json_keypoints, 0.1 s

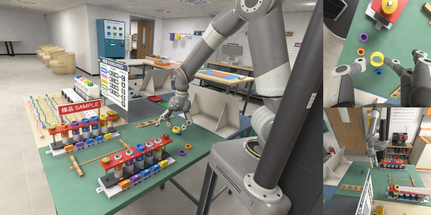R 434 165 925, 1 1 -100, 67 74 1, 35, tips 0 -31 175, 30 102 173, 0 27 177, -30 106 171. Base. Camera -275 549 1347, 86 -35 -37, -35 -94 8
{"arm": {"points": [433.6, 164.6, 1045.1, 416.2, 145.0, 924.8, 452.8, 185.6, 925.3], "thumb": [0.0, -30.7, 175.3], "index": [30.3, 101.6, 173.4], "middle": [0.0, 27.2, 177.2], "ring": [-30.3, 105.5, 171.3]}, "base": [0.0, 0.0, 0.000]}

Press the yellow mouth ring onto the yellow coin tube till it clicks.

{"arm": {"points": [406.1, 206.6, 1078.0, 392.0, 192.6, 958.0, 420.2, 220.7, 958.0], "thumb": [0.0, -17.1, 171.5], "index": [30.3, 97.6, 175.4], "middle": [0.0, 8.4, 170.6], "ring": [-30.3, 100.5, 174.3]}, "base": [0.0, 0.1, -0.001]}
